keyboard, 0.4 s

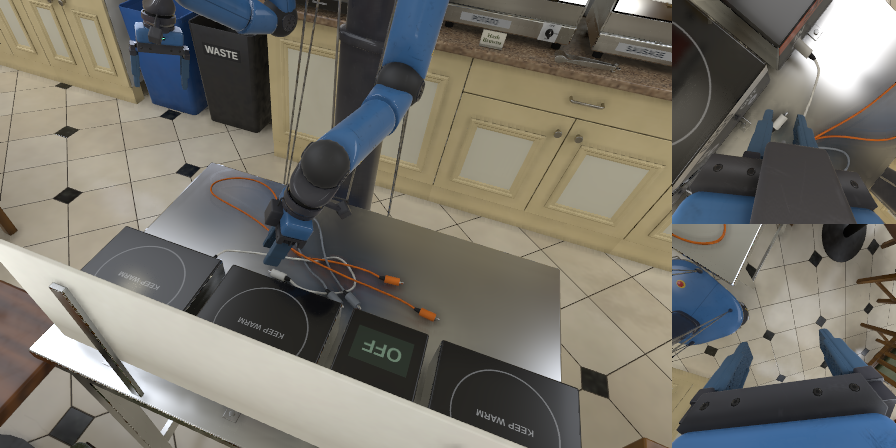R -386 497 912, -16 98 -14, -90 -20 -38, 94. L -80 597 487, -41 91 -6, -14 0 99, 32. Base. Camera 680, 5 73 69, 100 -7 0

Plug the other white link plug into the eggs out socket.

L> d31 f11 s7 e17
